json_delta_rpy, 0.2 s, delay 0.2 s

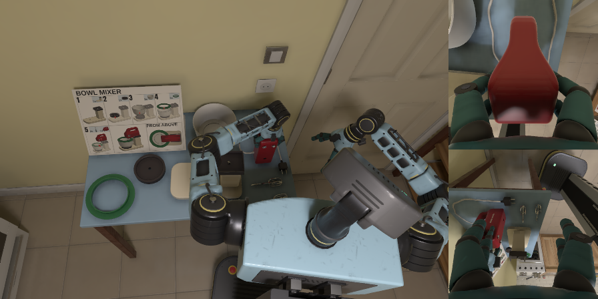R 446 -124 245, -9 39 -92, -97 -23 -1, 112, tips 19 -66 131, 19 66 131, -19 66 131, -19 -66 131. L 540 70 141, 9 2 -100, 24 -97 0, 66, tips 19 41 131, 19 -41 131, -19 -42 131, -19 42 131. Base. Camera -142 207 1244, 49 2 -87, 12 -99 4

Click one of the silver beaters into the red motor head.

{"right": {"position": {"x": -1.1, "y": 4.8, "z": -5.0}, "rotation": {"roll": -0.9, "pitch": -0.3, "yaw": 0.0}, "grip": 0.96, "thumb": {"thumb_x": 0.0, "thumb_y": 4.8, "thumb_z": -0.1}, "index": {"index_x": 0.0, "index_y": -4.8, "index_z": -0.1}, "middle": {"middle_x": 0.0, "middle_y": -4.8, "middle_z": -0.1}, "ring": {"ring_x": 0.0, "ring_y": 4.7, "ring_z": -0.1}}, "left": {"position": {"x": 9.6, "y": 1.5, "z": 10.6}, "grip": 0.46}}
